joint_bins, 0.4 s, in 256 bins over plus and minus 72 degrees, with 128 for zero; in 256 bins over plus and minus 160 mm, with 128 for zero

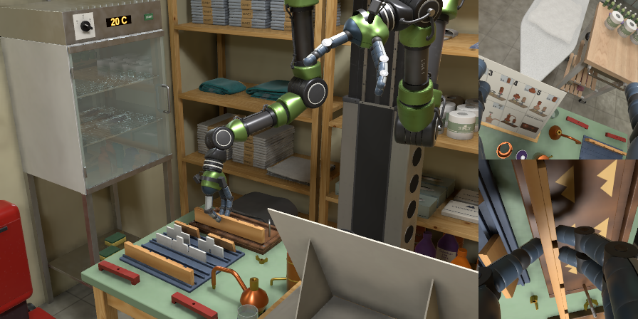R joints 18 -15 93 23 -53 151, 374 -266 853, -15 15 -98, -99 -8 14, 9, tips 0 -21 144, 12 5 145, -12 6 145. L joints 16 12 147 46 -92 113, 547 253 1395, 80 10 -59, 31 -91 28, 126, tips 0 75 145, 12 -74 147, -12 -74 147. Torso joints 817. Base. Camera 1467 817 1626, -69 -63 -36, -67 74 -2

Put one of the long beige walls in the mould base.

128 129 124 129 131 126 0 128 128 128 128 128 128 128 128 128 128 128 128 128 128 128 255 128 128 128 128 128 128 128 128 128 128 128 128 128
